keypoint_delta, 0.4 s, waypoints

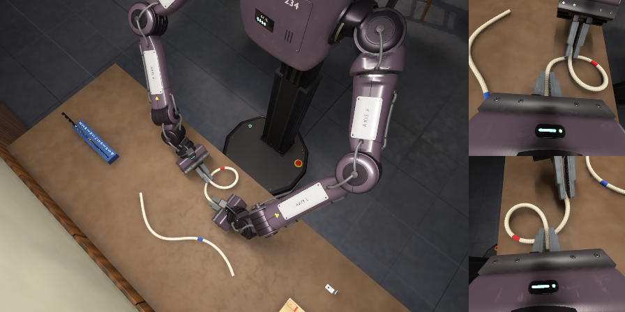R -91 1068 341, 53 64 -56, -73 0 -69, 8. L -66 1054 245, -59 65 48, 63 0 78, 8. Base. Camera 1943, 1 93 37, 100 -1 0

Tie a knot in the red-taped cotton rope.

R501504501493500493504499503 L512482533462500451482500457 B500500500
